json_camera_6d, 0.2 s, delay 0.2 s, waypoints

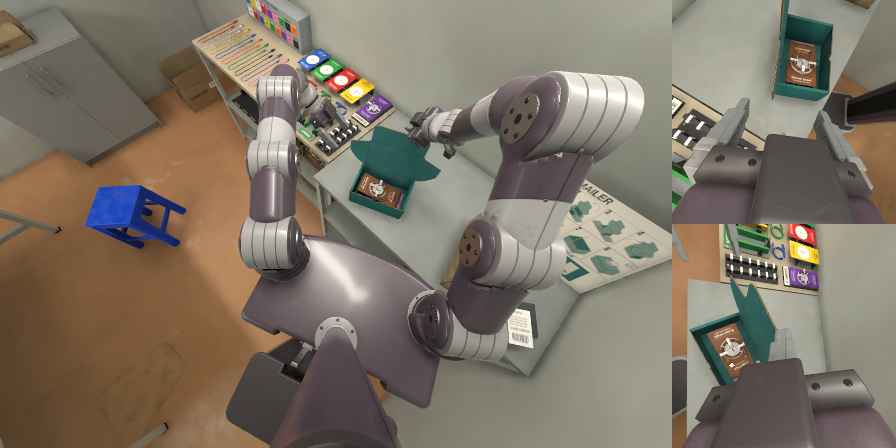R 232 -301 702, -18 -39 90, 58 -78 -22, 0. L 12 -336 848, 62 52 59, -40 86 -33, 94. Base. Camera 895, 0 -36 -93
{"right": {"position": [0.232, -0.301, 0.702], "rotation": [-0.795, -0.484, -0.366, 0.580, -0.783, -0.224], "gripper": 0.000}, "left": {"position": [0.012, -0.336, 0.848], "rotation": [0.672, 0.032, -0.740, -0.400, 0.856, -0.327], "gripper": 0.094}, "base": [0.000, 0.000, 0.000]}

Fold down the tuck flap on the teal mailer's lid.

{"right": {"position": [0.217, -0.329, 0.713], "rotation": [-0.746, -0.491, -0.450, 0.577, -0.814, -0.069], "gripper": 0.000}, "left": {"position": [0.042, -0.338, 0.871], "rotation": [0.668, 0.028, -0.744, -0.394, 0.861, -0.321], "gripper": 0.094}, "base": [0.000, 0.000, 0.000]}
